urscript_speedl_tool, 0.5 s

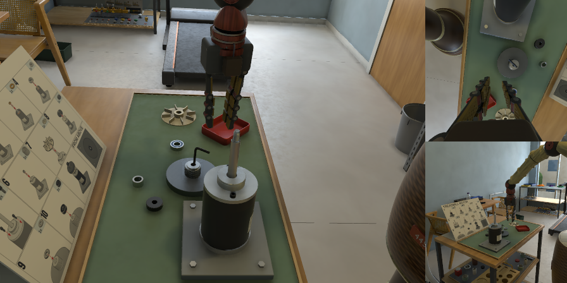R 41 421 692, -2 100 6, -96 0 -29, 30. Base. Camera 568, 4 57 82, 100 -6 0

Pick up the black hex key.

speedl(in_tool([0.002, 0.000, 0.012, -0.05, 0.10, -1.36]), a=5)
rq_move(197)
set_base([0.000, 0.000, 0.000])
